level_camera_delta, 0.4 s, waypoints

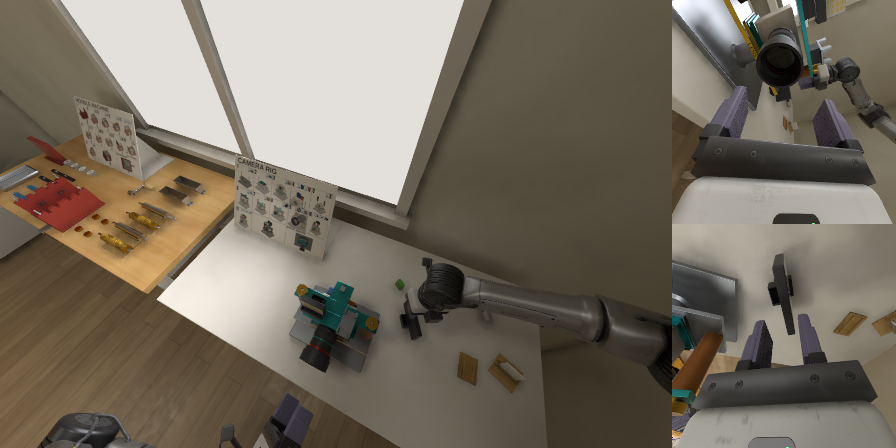R 230 635 180, 0 100 -1, 100 0 4, 34. L -88 639 -29, 48 4 87, 45 -87 -21, 82. Base. Camera 779, 0 80 60, 100 0 0

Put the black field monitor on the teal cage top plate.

R503571500501499500500 L500500500 B500500500
